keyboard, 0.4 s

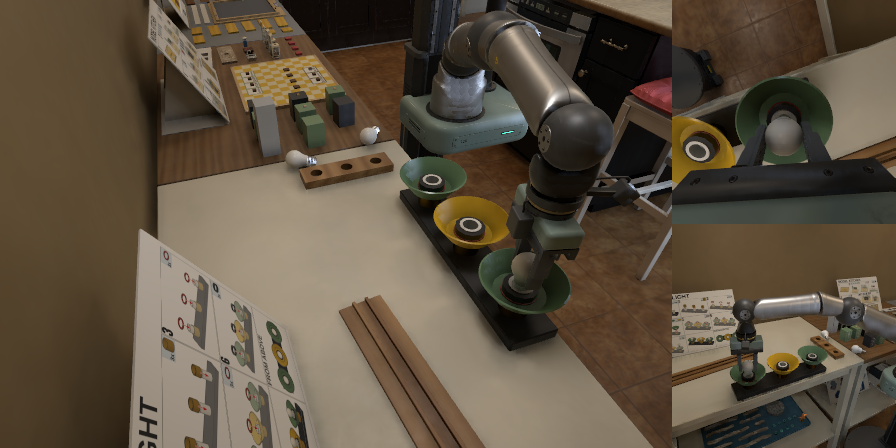R 270 490 455, 0 100 1, 4 1 -100, 43. Base. Camera 1424, -2 65 76, 100 3 0

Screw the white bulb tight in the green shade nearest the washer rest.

> e47 x5
